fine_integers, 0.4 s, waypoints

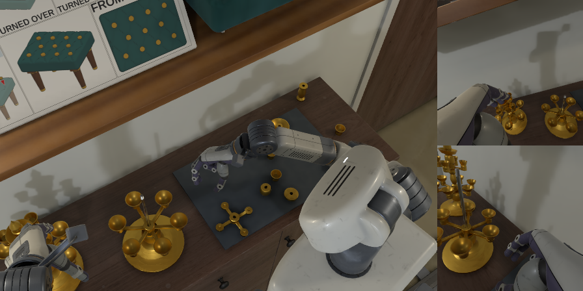R 478 -50 184, -14 40 -90, 94 33 1, 42, tips 15 18 124, 24 75 125, 6 76 126, -10 40 66, -22 39 60. L 400 361 521, 0 -34 -94, -100 0 0, 96, tips 15 12 123, 21 -106 124, 4 -106 125, -13 -107 122, -28 -104 102. Base. Camera -28 391 1351, 41 -39 -83, -68 -73 1
47769,-5023,18448,-15983,-22526,-3645,4218,1529,1833,12421,2374,7535,12541,616,7567,12580,-1002,4013,6624,-2158,3882,5969,40006,36067,52116,20353,-20268,3629,9600,1509,1202,12308,2107,-10566,12423,400,-10620,12530,-1251,-10690,12154,-2811,-10438,10221,0,0,0

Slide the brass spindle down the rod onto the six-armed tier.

50898,-19983,16485,-19213,-20198,-4351,4338,1547,1759,12432,2372,7560,12551,617,7541,12512,-1004,4017,6648,-2137,3886,5993,40022,36112,52095,20360,-20272,3616,9600,1509,1202,12308,2107,-10566,12423,400,-10619,12530,-1251,-10691,12154,-2811,-10437,10222,1,4,1
